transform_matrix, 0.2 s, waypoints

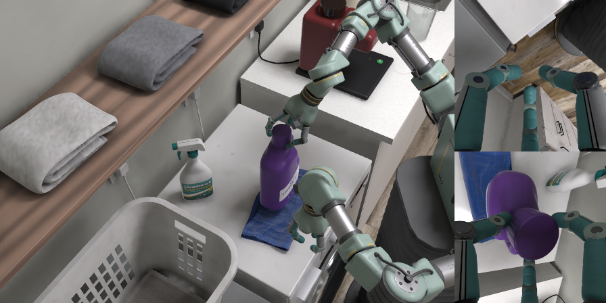R 539 -183 1158, 46 6 -89, 55 -80 23, 54, tips 0 -34 146, 31 20 146, -30 15 146. L 490 125 1090, 0 0 -100, -65 -76 0, 26, tips 0 21 146, 18 -11 146, -18 -11 147. Camera 677 857 2325, 1 -65 -76, -100 2 -4
right matrix: 0.697 0.552 0.458 0.539 0.595 -0.801 0.059 -0.183 0.400 0.231 -0.887 1.158; gripper: 0.054; thumb: 0.000 -0.034 0.146; index: 0.031 0.020 0.146; middle: -0.030 0.015 0.146
left matrix: 0.763 -0.646 0.003 0.490 -0.646 -0.763 0.003 0.125 0.000 -0.004 -1.000 1.090; gripper: 0.026; thumb: 0.000 0.021 0.146; index: 0.018 -0.011 0.146; middle: -0.018 -0.011 0.147

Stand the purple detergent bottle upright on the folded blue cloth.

right matrix: 0.692 0.554 0.463 0.526 0.595 -0.801 0.069 -0.154 0.410 0.228 -0.883 1.148; gripper: 0.039; thumb: 0.000 0.003 0.128; index: -0.007 -0.004 0.122; middle: 0.013 -0.008 0.118
left matrix: 0.763 -0.646 0.003 0.490 -0.646 -0.763 0.003 0.125 0.001 -0.004 -1.000 1.091; gripper: 0.027; thumb: 0.000 0.022 0.147; index: 0.019 -0.011 0.147
